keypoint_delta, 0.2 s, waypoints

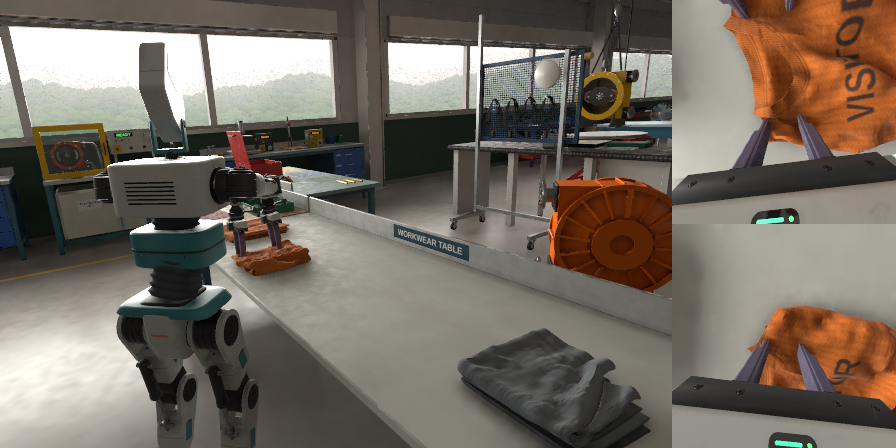R -311 590 1913, 10 99 6, 53 0 -85, 52. L -460 597 1818, 0 100 0, 54 0 -84, 51. Base. Camera 1417, -1 25 97, 100 5 0

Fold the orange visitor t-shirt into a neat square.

R501503500499500501499500501 L500504501502500494498500502 B500500500
